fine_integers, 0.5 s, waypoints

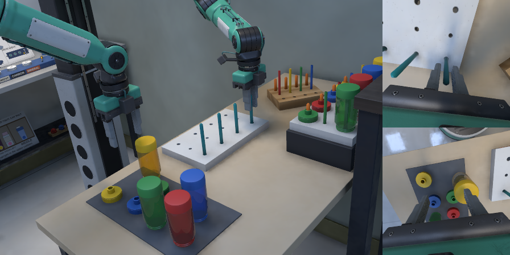R 414 -270 154, 1 0 -100, 8 100 0, 70. L 530 145 87, 1 0 -100, 8 100 0, 22. Base. Camera 1153 -837 626, -60 66 -46, 78 62 -11
41387,-26980,15365,1277,31325,-15,7000,53037,14469,8737,1323,31336,-40,2202,0,0,0

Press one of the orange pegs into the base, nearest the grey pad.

41384,-27010,15363,1277,31323,-9,7000,52531,17151,17062,1323,31335,-42,2202,3,-7,-2
